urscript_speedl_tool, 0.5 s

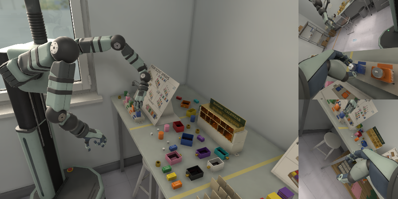R -231 608 703, 0 100 -1, 82 1 57, 48, tips 13 9 105, 20 69 105, 6 70 105, -8 33 55. L -56 629 1095, -1 100 0, 28 0 96, 27, tips 13 -19 104, 20 -59 105, 5 -59 105, -9 -34 55. Base. Camera 708, 1 46 89, 100 -2 0

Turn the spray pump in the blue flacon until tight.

speedl(in_tool([0.000, 0.000, 0.000, 0.00, 0.00, 0.00]), a=5) # right
rq_move(102) # right
set_thumb([0.000, 0.000, 0.000]) # right
set_index([0.000, 0.000, 0.000]) # right
set_middle([0.000, 0.000, 0.000]) # right
set_ring([0.000, 0.000, 0.000]) # right
speedl(in_tool([0.001, -0.004, 0.002, 0.01, 0.00, 0.04]), a=5) # left
rq_move(217) # left
set_thumb([0.001, -0.014, 0.000]) # left
set_index([0.000, 0.016, 0.000]) # left
set_middle([0.000, 0.015, 0.000]) # left
set_ring([0.000, 0.000, 0.000]) # left
set_base([0.000, 0.000, 0.000])
